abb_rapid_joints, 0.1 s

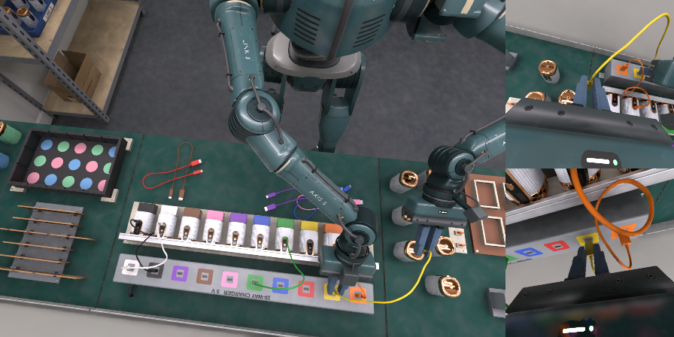R joints 81 -10 -108 46 57 -57 75, 642 74 108, 60 -1 -80, 2 100 0, 15. L joints 70 63 -91 119 19 -57 -100, 537 254 172, 80 -1 -60, -1 -100 0, 11. Torso joints 424. Base. Camera 616 -124 825, -34 -4 -94, -10 99 -1
T_ROB_R: MoveAbsJ [80.8,-10.4,-107.9,46.4,56.7,-57.0,75.4], vmax, fine, tool0;
T_ROB_R: g_MoveTo 14.8;
T_ROB_L: MoveAbsJ [70.4,62.5,-91.4,118.9,19.4,-57.3,-100.4], vmax, fine, tool0;
T_ROB_L: g_MoveTo 10.8;
Set_torso [423.6];
Set_base [0.0,0.0,0.0];

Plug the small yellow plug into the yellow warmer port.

T_ROB_R: MoveAbsJ [80.0,-11.6,-109.9,44.0,57.8,-55.2,75.3], vmax, fine, tool0;
T_ROB_R: g_MoveTo 0.0;
T_ROB_L: MoveAbsJ [70.3,62.4,-91.4,118.6,19.4,-57.1,-100.4], vmax, fine, tool0;
T_ROB_L: g_MoveTo 0.0;
Set_torso [424.4];
